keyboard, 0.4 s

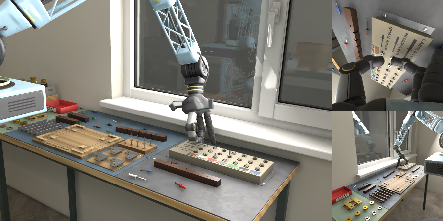R 122 453 1170, 4 91 -41, 39 37 84, 15, tips 0 -20 158, 30 121 160, 0 18 160, -30 119 162. Camera 509, 1 27 96, 100 -2 0

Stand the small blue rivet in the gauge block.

> a26 w9 index 0 6 -6
